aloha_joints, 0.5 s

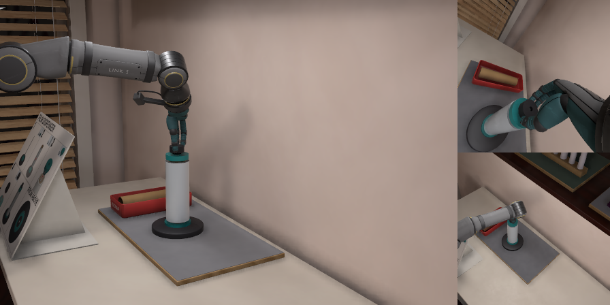R joints 14 59 5 40 31 68 -73, 654 -19 985, 0 0 -100, 60 80 0, 28, tips 12 20 104, 18 61 105, 3 60 105. Torso joints 554. Base. Camera 148 -1105 1241, 50 84 -22, 86 -51 1
[0.238, 1.021, 0.093, 0.690, 0.538, 1.186, -1.276, 0.35, 0.012, 0.020, 0.104, 0.018, 0.061, 0.105, 0.003, 0.060, 0.105, 0.554, 0.000, 0.000, 0.000]

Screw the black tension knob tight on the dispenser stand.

[0.138, 0.772, -0.024, 1.131, 0.546, 0.761, -0.914, 0.16, 0.017, 0.050, 0.092, 0.017, 0.038, 0.098, 0.004, 0.049, 0.102, 0.554, 0.000, 0.000, 0.000]
